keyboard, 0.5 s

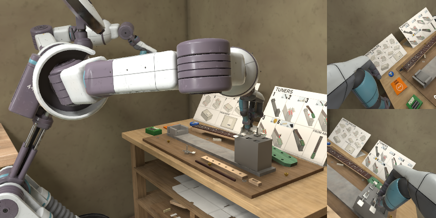R 322 363 1254, 1 99 13, 75 -9 66, 0, tips 21 42 154, 25 64 155, 9 54 86. L -83 214 1879, 0 100 0, -94 0 -35, 42, tips 21 -15 153, 21 -100 155, 9 -54 93. Base. Camera 566, -1 23 97, 100 4 0

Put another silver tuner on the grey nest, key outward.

R> f10 w3 k4 e1 l1
